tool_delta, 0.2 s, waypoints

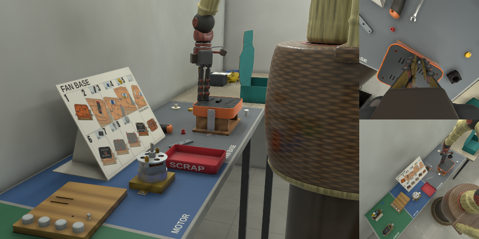R 89 293 1400, 0 100 0, -24 0 97, 15. Base. Camera 414, 0 27 96, 100 0 0

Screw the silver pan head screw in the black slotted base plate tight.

R499497500500500406500 B500499500
